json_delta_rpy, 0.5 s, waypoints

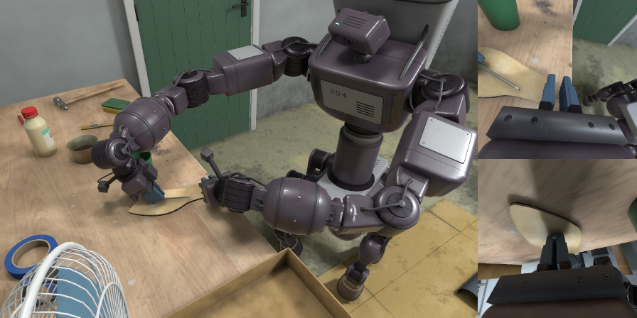R 817 -252 904, -36 31 -88, -66 -75 0, 4. L 691 -177 907, -26 -85 -46, -95 30 0, 12. Camera 1164 331 1520, -61 -51 -61, -64 77 0

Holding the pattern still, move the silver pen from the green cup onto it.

{"right": {"position": {"x": 0.1, "y": 0.0, "z": -2.0}, "rotation": {"roll": -0.3, "pitch": 0.4, "yaw": 0.0}, "grip": 0.19}, "left": {"position": {"x": 0.3, "y": 0.0, "z": -6.0}, "rotation": {"roll": 0.6, "pitch": 0.1, "yaw": -0.1}}}
